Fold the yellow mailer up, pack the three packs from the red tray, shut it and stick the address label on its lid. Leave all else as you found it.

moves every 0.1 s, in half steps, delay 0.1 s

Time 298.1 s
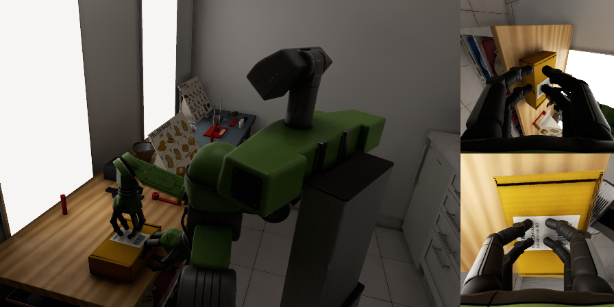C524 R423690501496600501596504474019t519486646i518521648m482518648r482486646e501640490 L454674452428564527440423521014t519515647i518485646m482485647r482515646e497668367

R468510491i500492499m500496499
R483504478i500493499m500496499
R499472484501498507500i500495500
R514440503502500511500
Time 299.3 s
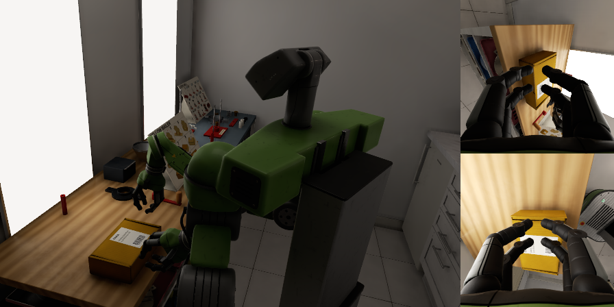C524 R440674522479598505594522475012t519486646i518514647m482514647r482486646e520644496 L453675452428564527439423522014t519515647i518485646m482485647r482515646e497668366

R544484539
R519494515501500501500
hold
R500498500
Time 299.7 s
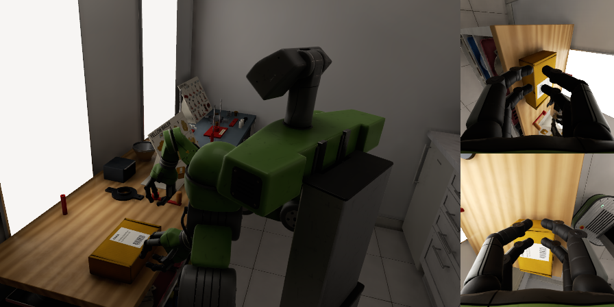C524 R445672527476597506594525475012t519486646i518514647m482514647r482486646e524645497 L453675452428564526440423522014t519515647i518485646m482485647r482515646e497668367

hold
R503498500
L504498499
R506498500
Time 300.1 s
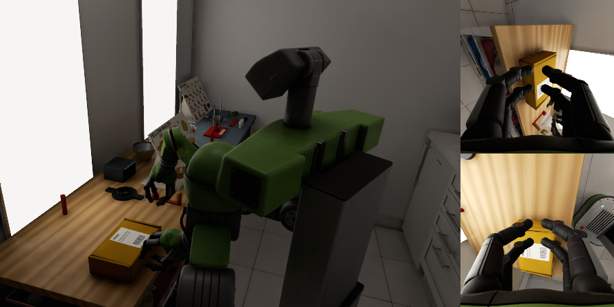C524 R445672527476597506594524475012t519486646i518514647m482514647r482486646e524645497 L453675452428564526439423522014t519515647i518485646m482485647r482515646e497668366

L504498499
R503500500
hold
hold
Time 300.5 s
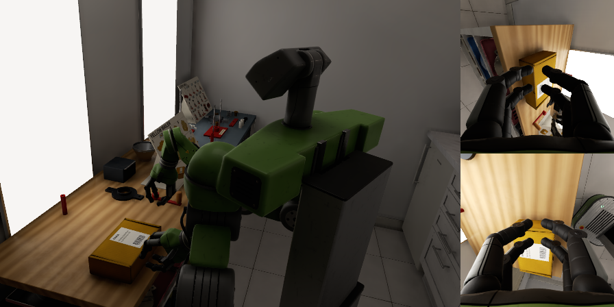C524 R445672527477597506594524475012t519486646i518514647m482514647r482486646e524645497 L453674452428564526439423522014t519515647i518485646m482485647r482515646e496668366

R503498500
hold
R503498500
hold
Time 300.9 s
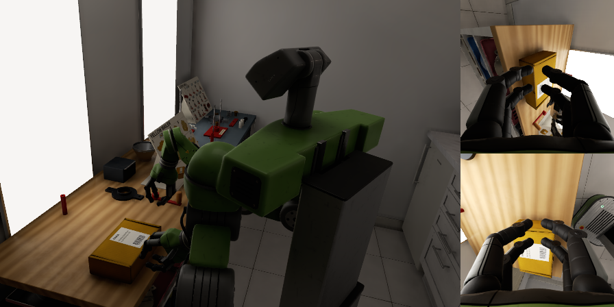C524 R445672527476597506594524475012t519486646i518514647m482514647r482486646e524645497 L453674452428564526439423522014t519515647i518485646m482485647r482515646e496668366

hold
hold
hold
hold
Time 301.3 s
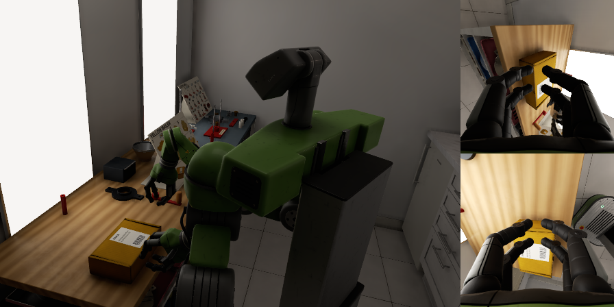C524 R445672527477597506594524475012t519486646i518514647m482514647r482486646e524645497 L453674452428564526439423522014t519515647i518485646m482485647r482515646e496668366

done
